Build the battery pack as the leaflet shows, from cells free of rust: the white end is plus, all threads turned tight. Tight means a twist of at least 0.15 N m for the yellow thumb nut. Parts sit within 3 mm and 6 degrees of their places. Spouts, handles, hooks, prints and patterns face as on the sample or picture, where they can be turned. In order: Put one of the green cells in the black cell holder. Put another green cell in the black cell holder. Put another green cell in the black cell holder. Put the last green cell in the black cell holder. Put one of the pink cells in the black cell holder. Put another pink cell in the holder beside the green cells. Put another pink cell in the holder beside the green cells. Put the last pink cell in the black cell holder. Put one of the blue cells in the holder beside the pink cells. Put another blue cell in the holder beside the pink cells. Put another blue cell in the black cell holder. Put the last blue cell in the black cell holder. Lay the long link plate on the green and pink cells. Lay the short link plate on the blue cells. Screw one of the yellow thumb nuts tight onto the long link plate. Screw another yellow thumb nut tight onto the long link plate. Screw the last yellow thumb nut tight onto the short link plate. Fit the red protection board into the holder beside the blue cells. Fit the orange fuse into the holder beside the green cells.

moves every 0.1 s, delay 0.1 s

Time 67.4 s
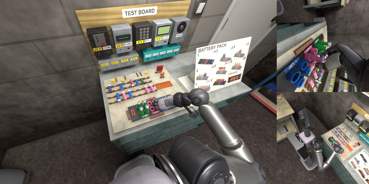C552 R526620318482580558405502468012t513522605i513557605m505537558r492534554e592615248 E475552

Rm500500502
R499497500m500500502r500500501
R499485501m500500502
R499472502t500503500i501497500m500500502
R496459511496500499500t500502500
R492455523491499497500t500504499i501496499m500500498r500500498
R487471539487499496500t500499500i499500500m500500501r500499500
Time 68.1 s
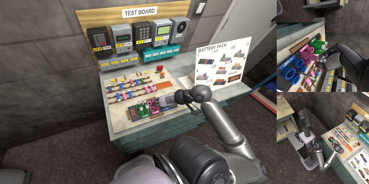C552 R526614319482580557405502468008t513525604i513554605m505536562r492534555e593612252 E475552

R484495552485500495500t500503499i500497499m500500499r500500499
R482521557484500495500t500500501i500500501m500500501r500500501
R483536556484500495500t500501500i500499500
R486540548485500495500t500502500i500497500m500500499r500500499
R491537537486501495500t500501500i500499500m500500501r500500501
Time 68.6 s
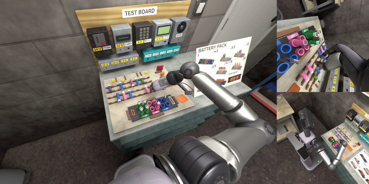C552 R521612336486591540406500466006t513526604i513553605m505536562r492534555e596590277 E475552

R495525523490501496500t500503499i500497499m500500499r500500499
Rt500501500i500499500m500500501r500500501
R499505504t500499501i500502501
hold
hold
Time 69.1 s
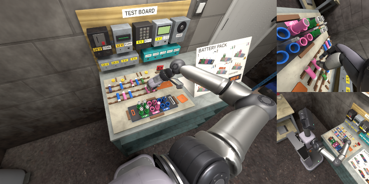C552 R519622345490596528406500467003t513528604i513551605m505536562r492534555e592576288 E475552

hold
R499516499
R499530499500501500500
R498530503
R497519507
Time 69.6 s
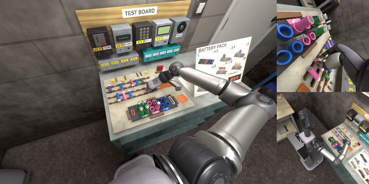C552 R519628346490596527406500467005t513527605i513552606m505536562r492534556e591575288 E475552

R496508509
R495502507
R493500503
R490500501t500497500i500503500
R489500505t500496500
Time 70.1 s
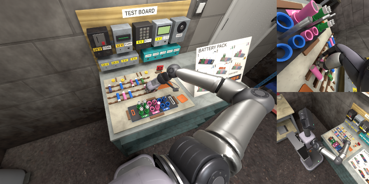C552 R518630348491596528405500468005t513527605i513553606m505536562r492534556e590573291 E475552

R489501511i499503500
R492503512
R495506510i499502500
R498506505
hold
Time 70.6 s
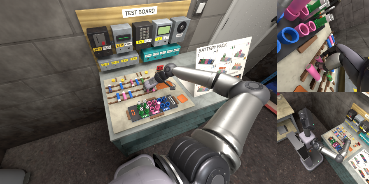C552 R515632351491596527405500468010t513523605i513556606m505536562r492534556e586569295 E475552

hold
Rt500505500i501495500
Rt500506500i501494500
Rt500506500i501494500
Rt500503499i500497499
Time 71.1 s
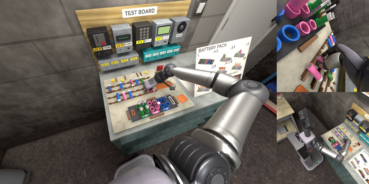C552 R515632352491596528405500468006t513526605i513553606m505536562r492534556e585569296 E475552

Rt500505498i500494498m500500498r500500498
Rm500500497
R499499500499500500500t500507498i501493498r500500497
R499494501492500497500m500500497
R499489500485500495500
R502488491481500493500m500500498r500501498
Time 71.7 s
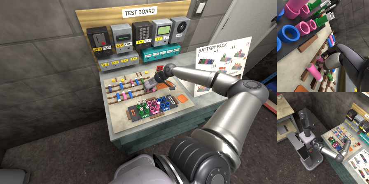C552 R515632352491596526405500468005t512526605i513552606m506536559r492534553e585568296 E475552

R505491482480500493500
R505494483479500493500
R503495492480500493500
R499496502482500493500
R496495507486500494500
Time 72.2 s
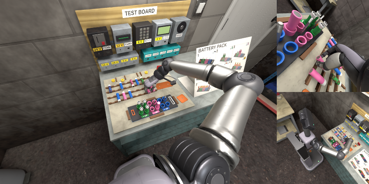C552 R516629347499600500405500468005t512526604i513552606m506536557r492535551e579564301 E475552

R494491510493500497500
R494486512500500500500
R494483516506500502500
R493484519508500503500
R492487522510500503500
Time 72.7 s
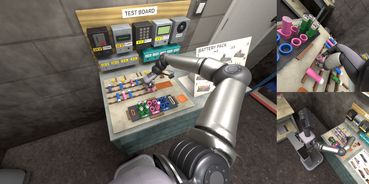C552 R515626350503599490405500467005t513526605i513552605m506536557r492535551e572561306 E475552

R492488521509500503500
R494476514507500502500
R497463505
R499463499
hold
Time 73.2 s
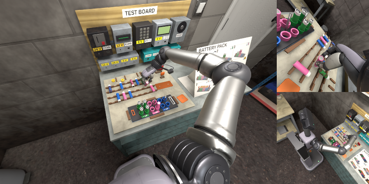C552 R513618357500600501405500467005t512526605i513552605m506536557r492535551e571558306 E475552

hold
R500496498
hold
hold
R500493496499492498500
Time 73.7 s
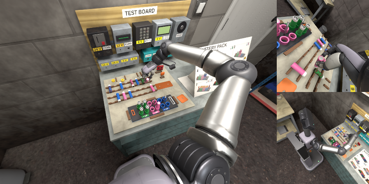C552 R513612357500600501405500468005t512526605i513552605m506536557r492535551e572556304 E475552

R500487492497485495500
R500481484496478493500
R501479477495475492500
R502478471495474492500
R503479468495474492500
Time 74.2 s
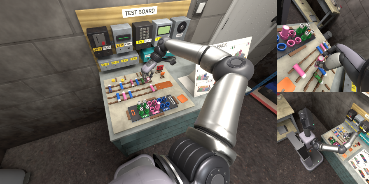C552 R513608353506600498413504451005t512526605i513552605m506536557r492535551e568554306 E475552

R503481465495475491500t502507499
R503483464495475491500
R504486463495475491500
R504488462495474491500
R504492462495474491500
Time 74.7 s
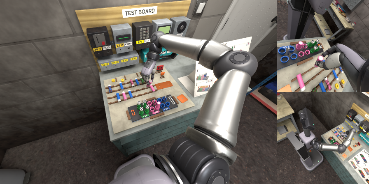C552 R515601340518598496435508424005t514526605i513552605m506536557r492535551e566549305 E475552

R504495461495474492500
R504500461494474492500
R504506462494474492500
R503513465495474491500t500507498
R502520469495475491500
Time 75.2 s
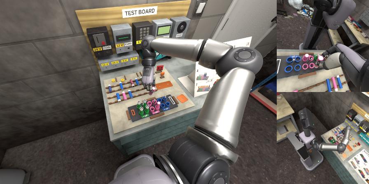C552 R517600326530596498466508406005t514526605i513552605m506536557r492535551e565546304 E475552

R501527475495475491500
R501531481495475492500e481506513
R500530488495474492500e477507514
R499525492495476492500
R499516496496482494500
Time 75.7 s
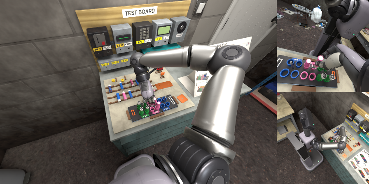C552 R518609317540591503500504400005t513526605i513552605m506536557r492535551e560547308 E475552

hold
hold
R500501499
hold
hold
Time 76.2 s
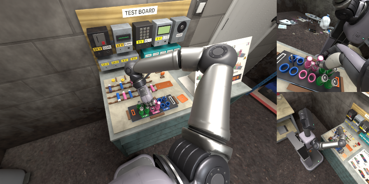C552 R519613316544589507516500401005t513526605i513552605m506536557r492535551e555547310 E475552

R498503499501500498500
R498507498502500496500
R498515498
R498521499
R499518499
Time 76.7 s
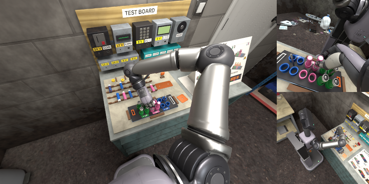C552 R518615316547588508516501401005t513526605i513552605m506536557r492535551e553548311 E475552

hold
R499504499
hold
Rt499507498
hold
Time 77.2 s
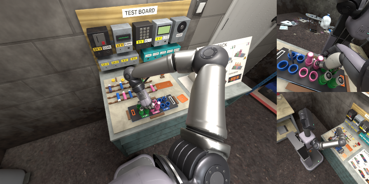C552 R518620316547588508516501401005t513526605i513552605m506536557r492535551e551549312 E475552

Rt500505499i501495499
Rt500502500i500498500
R500500499t501499500i500501500
Rt501498500i500502500
Rt501497500i500503500
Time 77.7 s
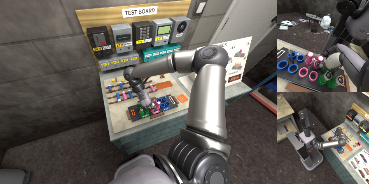C552 R518620316547588508516501401007t512525605i513553606m506536557r492535551e551549312 E475552

Rt501497500i500503500
hold
hold
Rt500499500
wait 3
R499497499
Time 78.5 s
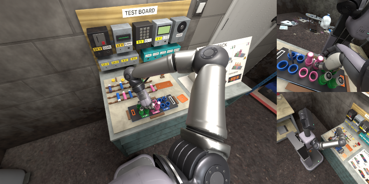C552 R518620316547588508516501401013t513521605i513557606m506536557r492535550e552549312 E475552

R499486499
R499473500500501500500t499503499i500497499m500500505r500499505
R500468501502506503500t499507498i500493498m500500504r500499504
R501469504505513507500t499505500i500496500m500500504r500500504
R504476509506518510500t500503500i500498500r500500501
